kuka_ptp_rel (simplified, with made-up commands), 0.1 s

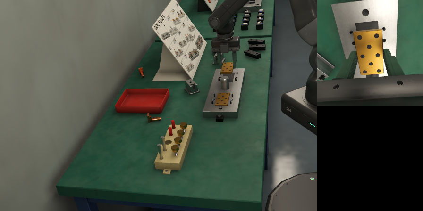R joints 51 30 103 0 47 -102, 265 -353 91, 0 1 -100, -78 62 1, 48. Torso joints 472. Base. Camera 1015 976 830, -26 -82 -51, -91 38 -15

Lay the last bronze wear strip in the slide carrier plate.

PTP_REL {A1 0.20, A2 1.16, A3 0.30, A4 0.00, A5 -1.46, A6 -0.20}
GRIP(37.6)
